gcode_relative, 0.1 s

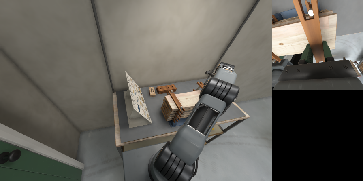R 416 -467 284, -1 1 -100, -1 -100 -1, 31. Base. Head -12 46. Camera 19 150 817, 68 -14 -72, -20 -98 0

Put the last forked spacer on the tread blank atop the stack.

G91 G1 X-0.1 Y-0.8 Z-4.0 A0.0 B0.0 C0.0 S0.0
